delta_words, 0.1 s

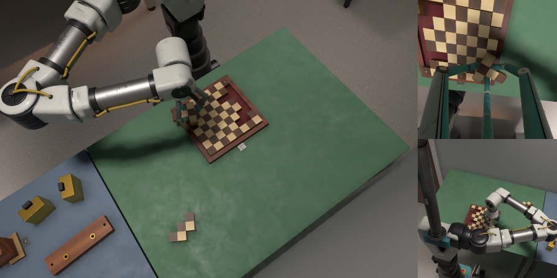R -128 901 474, -1 100 1, -97 -1 -23, 31, tips 0 -29 200, 16 9 200, -17 8 201. Base. Camera 961, -6 92 39, 100 7 0

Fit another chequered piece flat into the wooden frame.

R right 68 away 42 ccw 10 close 14t500508499i478494492m522493492 B500500500
